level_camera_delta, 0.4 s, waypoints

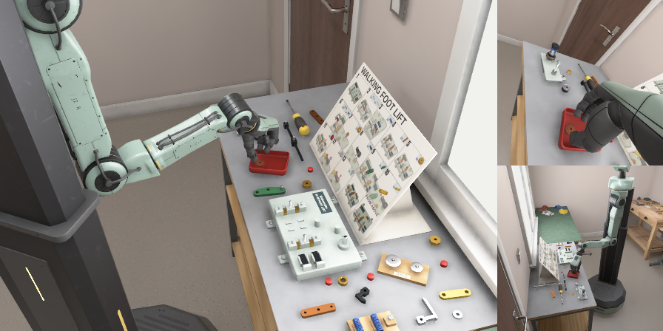R -14 914 1139, 2 100 2, 54 -3 84, 31, tips 19 30 149, 30 79 150, 8 81 150, -13 49 74. Base. Camera 965, -3 65 76, 100 5 0

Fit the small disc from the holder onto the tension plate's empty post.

R504440491500500500499t500501500i500501500m500499500r500499505 B500500500
